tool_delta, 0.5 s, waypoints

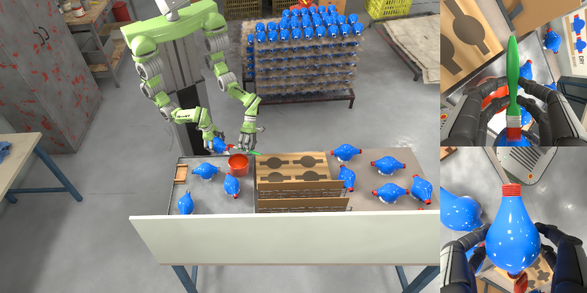R -171 1237 1173, 20 98 7, 51 -17 84, 69, tips 19 -44 146, 18 42 146, -18 41 146, -18 -43 147. L -6 1195 1080, -20 80 -56, -54 -57 -62, 12, tips 18 12 146, 18 -16 146, -18 -11 145, -18 11 145. Base. Camera 1396, -9 73 68, 99 12 0

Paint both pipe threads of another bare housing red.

R500501498500500500485t500535491i504448480m504449480r504555479 L494476507500500500488t500468480i499546468m500544466r499458469 B500500500
